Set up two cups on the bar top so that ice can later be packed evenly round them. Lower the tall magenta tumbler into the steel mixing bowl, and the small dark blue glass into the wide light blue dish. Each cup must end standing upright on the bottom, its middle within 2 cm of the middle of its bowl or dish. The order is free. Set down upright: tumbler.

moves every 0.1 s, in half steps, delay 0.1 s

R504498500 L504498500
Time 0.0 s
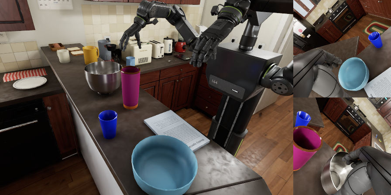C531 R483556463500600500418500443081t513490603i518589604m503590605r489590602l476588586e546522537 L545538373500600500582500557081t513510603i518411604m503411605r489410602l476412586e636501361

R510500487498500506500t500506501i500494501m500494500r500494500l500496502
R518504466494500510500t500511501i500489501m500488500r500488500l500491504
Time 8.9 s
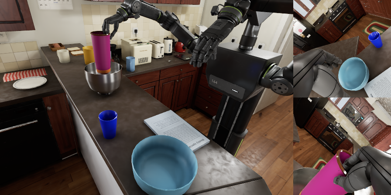C531 R454547466477596484421472445000t514533604i517544606m503540602r489541602l477551591e536529535 L545538373500600500582500557081t513510603i518411604m503411605r489410602l476412586e636501360

R505630498
R505610498
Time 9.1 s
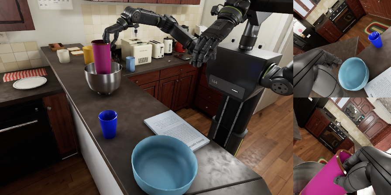C531 R454558466477596483421472445000t514533604i517544606m503540602r491541602l478551592e535534537 L545538373500600500582500557081t513510603i518411604m503411605r489410602l476412586e636501360

R508588497m501494496r500495497l499499500
R508562497
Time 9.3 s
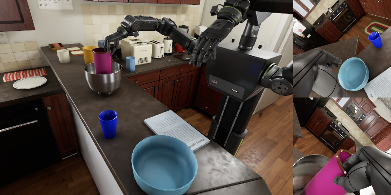C531 R454567466477596483421472445000t514533604i517544606m503540602r491541602l478551592e535539539 L545538374500600500582500557081t513510603i518411604m503411605r489410602l476412586e636501360

R507542498
R504524500498500499500l500498500
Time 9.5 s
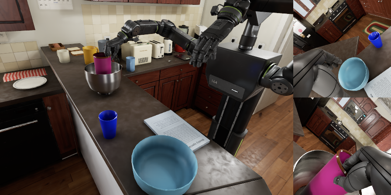C531 R454573466477596483421472445000t514533604i517544606m505540602r490541602l477551592e534542540 L545538373500600500582500557081t513510603i518411604m503411605r489410602l476412586e636501360

hold
hold
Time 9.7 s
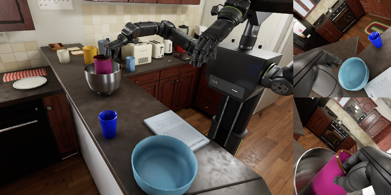C531 R454575466478596483421472445000t514533604i517544606m505540602r490541602l477550592e534543541 L545538373500600500582500557081t513510603i518411604m503411605r489410602l476412586e636501360

hold
hold
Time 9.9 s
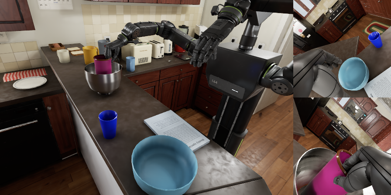C531 R454575466478596482421472445000t514533604i517544606m505540602r490541602l477550592e534543541 L545538373500600500582500557081t513510603i518411604m503411605r489410602l476412586e636501360

Rt499526487i499483492m500495497r501497499
R503496499t499509497i500494498m500498499r500499500
Rt500499500i500501500m500501500r500501500l500501500
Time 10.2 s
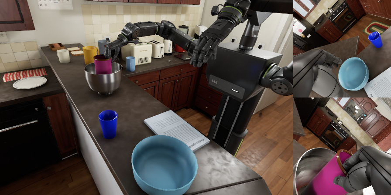C531 R454575466478596482421472445000t514533604i517544606m505540602r490541602l477550592e534543541 L545538373500600500582500557081t513510603i518411604m503411605r489410602l476412586e636501360

Rt500499500r500501500l500502500
R504498500t500499500i500502500m500502500r500502500l500503500
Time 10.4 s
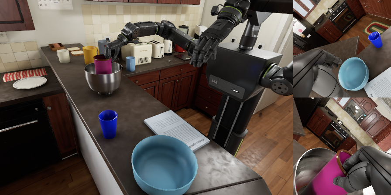C531 R454575466478596482421472445000t514531604i518545606m505541602r490542602l477550592e534543540 L545538373500600500582500557081t513510603i518411604m503411605r489410602l476412586e636501360

Rt499499500i500502500m500502500r500503500l500503500
Rt499495500i500508500m500507501r500508500l500506500
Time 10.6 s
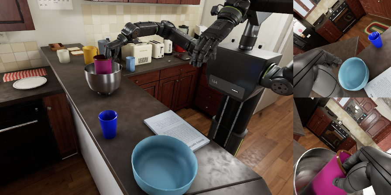C531 R454575466478596482421472445001t514530604i517546606m505542603r490543602l477552592e534543541 L545538373500600500582500557081t513510603i518411604m503411605r489410602l476412586e636501360

R504494500t499488500i500516500m500513502r500514500l500508500
R504476500t499487500i500514499m499515502r500516500l500510500
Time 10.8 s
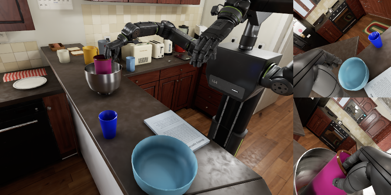C531 R454575466478596482421472445005t514529604i517548606m505545603r490546602l477554592e534543541 L545538373500600500582500557081t513510603i518411604m503411605r489410602l476412586e636501360

R506452500t499492500m499512501
R511424504m499507501
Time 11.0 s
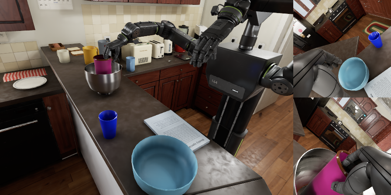C531 R454574466478596482421471445024t513520604i517559606m505555604r490556602l477560592e534543541 L545538373500600500582500557081t513510603i518411604m503411605r489410602l476412586e636501360

R521404513
R544400526m499501500r500501500
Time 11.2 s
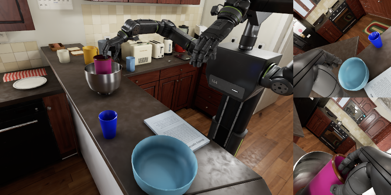C531 R454569466478596482421471445031t513517604i517562605m504560605r490561602l477564592e535541540 L545538373500600500582500557081t513510603i518411604m503411605r489410602l476412586e636501360

R562408539i500499500
R567428544
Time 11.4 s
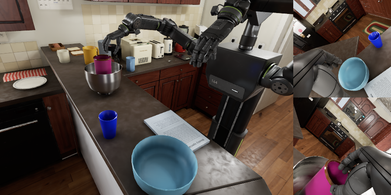C531 R456561467477596482421471445032t513517604i517562605m504561605r490562602l477564592e536540541 L545538373500600500582500557081t513510603i518411604m503411605r489410602l476412586e636501360

R557446540
R537468525
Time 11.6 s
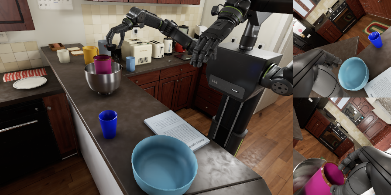C531 R462554471477596482421471446032t513517604i517561605m503561605r490562602l477564592e539542544 L545538373500600500582500557081t513510603i518411604m503411605r489410602l476412586e636501360

R522484511
hold
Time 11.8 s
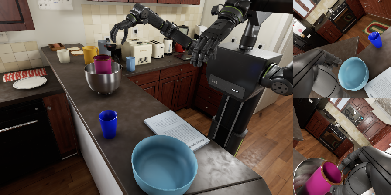C531 R465550474477596482421471446031t513517604i517561605m503561605r490562602l477564592e540545546 L545538374500600500582500557081t513510603i518411604m503411605r489410602l476412586e636501360

hold
R504498500
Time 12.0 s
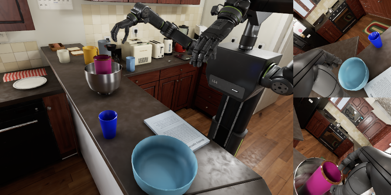C531 R466550474477596482421471445031t513517604i517561605m503561605r490562602l477564592e540545546 L545538373500600500582500557081t513510603i518411604m503411605r489410602l476412586e636501360

hold
hold
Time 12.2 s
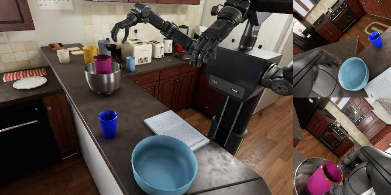C531 R466550474478596482421471445031t513517604i517561605m503561605r490562602l477564592e540545546 L545538373500600500582500557081t513510603i518411604m503411605r489410602l476412586e636501360

hold
R504500500
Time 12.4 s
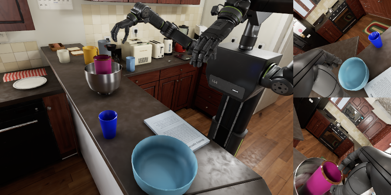C531 R466550474478596482421471445031t513517604i517561605m503561605r490562602l477564592e540545546 L545538373500600500582500557081t513510603i518411604m503411605r489410602l476412586e636501360

hold
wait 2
L481508499506496507500r500502500l500501501
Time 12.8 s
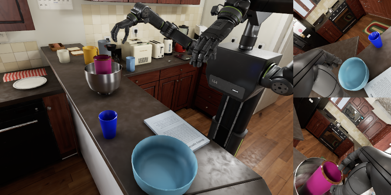C531 R466550474478596482421471445031t513517604i517561605m503561605r490562602l477564592e540545546 L545538373500600500582500557081t513510603i518411604m503411605r489410602l476412586e636501360

L453518499511494511500t500492502i500504501m500502500
L419532498516492515500t500498501i500502501
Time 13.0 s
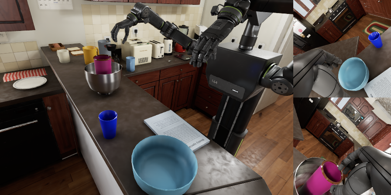C531 R466550474478596482421471445031t513517604i517561605m503561605r490562602l477564592e540545546 L544538373500600501582500558081t513510603i518411604m503411605r489410602l476412586e636501360

L391542498517490517500t500489503i500506502m500505501
L376550498517490517500t500503499i500499500m500501500e405526512
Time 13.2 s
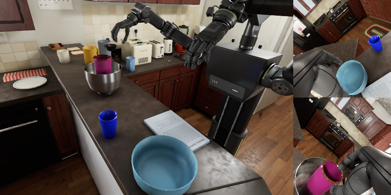C531 R466550474477596482421471445031t513517604i517561605m503561605r490562602l477564592e540545546 L539540373496600504580501560081t513506605i518414605m503412605r490412602l476413586e631502360

L370552498516490519500m500499500e399532516
L369552500518490520500
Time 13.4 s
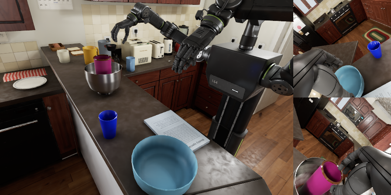C531 R466550474478596482421471445031t513517604i517561605m503561605r490562602l477564592e540545546 L528544373492599509579501562076t513504605i518415606m503414606r490412602l476413586e624504360

L371552501518490520500e393558505
L371554499518490520500e389570508
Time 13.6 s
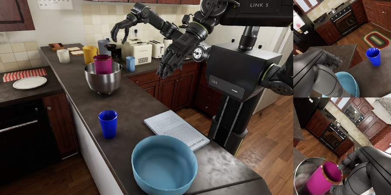C531 R466550474478596482421472445031t513517604i517561605m503561605r490562602l477564592e540545546 L517548373487598514577501564081t513508604i518413605m503412605r490412602l476413586e616507362

L370556498518490520500e391576515
R504498500 L370558498518490520500e393580527
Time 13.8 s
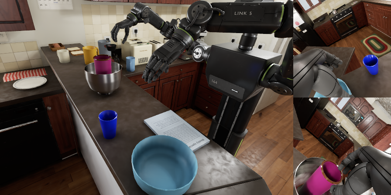C531 R466550474477596482421471445031t513517604i517561605m503561605r490562602l477564592e540545546 L506553374482597518575502566081t513509604i518413605m503412605r490412602l476413586e607512362

L371564499516490519500e395586536
L380574500516490519500
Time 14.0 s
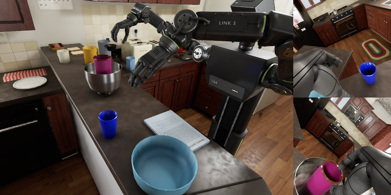C531 R466550474477596482421471445031t513517604i517561605m503561605r490562602l477564592e540545546 L495557373477595523573502568081t513509604i518413605m503412605r490412602l476413586e598518364

L390588502515490521500e410610533
L406602499517488522500e422622523
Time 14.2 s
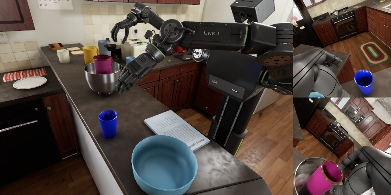C531 R466550474478596482421471445031t513517604i517561605m503561605r490562602l477564592e540546546 L485563374472592526571502570081t513509604i518413605m503412605r490412602l476413586e590525367

L421614499517488522500e436628516
L443610497518488520500e453618505
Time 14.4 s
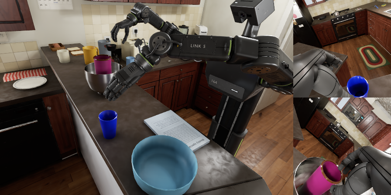C531 R466550475478596482421471445031t513517604i517561605m503561605r490562602l477564592e540546546 L476570374467590529569502572081t513509604i518413605m503412605r490412602l476413586e583535369

L462594498517490517500e470598499
L481562499512492513500
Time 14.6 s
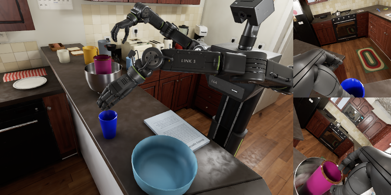C531 R466550474478596482421471445031t513517604i517561605m503561605r490562602l477564592e540545546 L470579374461586533567502574081t513509604i518413605m503412605r490412602l476413586e579544369

L494532500
hold
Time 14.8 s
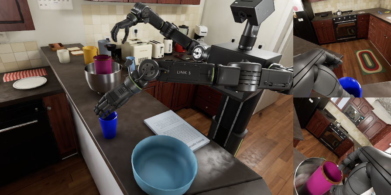C531 R466550474478596482421471445031t513517604i517561605m503561605r490562602l477564592e540546546 L467586374457583536565501576081t513509604i518413605m503412605r490412602l476413586e578551369

hold
hold
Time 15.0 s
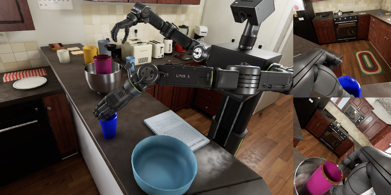C531 R466550474478596482421471445031t513517604i517561605m503561605r490562602l477564592e540546547 L466587374455582536564501577081t513509604i518413605m503412605r490412602l476413586e578552368

hold
hold
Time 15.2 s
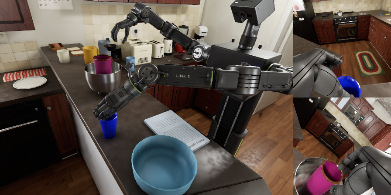C531 R466550475478596482421471445031t513517604i517561605m503561605r490562602l477564592e540546546 L466587374455582536564502577081t513509604i518413605m503412605r490412602l476413586e578552369

hold
L509496499
hold
